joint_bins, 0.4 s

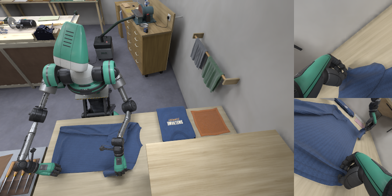R joints 60 22 -31 40 76 -86 -91, 593 -221 15, 1 3 -100, 1 100 3, 19, tips 16 33 123, 21 66 125, 4 68 125, -13 66 122, -27 68 110. L joints 46 23 -25 77 22 -66 18, 668 229 78, 8 0 -100, -100 0 -8, 0, tips 18 -47 121, 22 -60 126, 4 -51 123, -13 -50 122, -28 -52 109. Torso joints 252. Base. Camera 929 358 1126, -63 10 -77, 13 99 2

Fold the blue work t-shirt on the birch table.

127 128 128 132 128 128 130 0 130 147 120 127 118 125 128 122 126 128 126 128 128 127 128 128 128 128 129 128 128 128 0 128 128 128 128 128 128 128 128 128 128 128 128 128 128 128 128 128 128 128
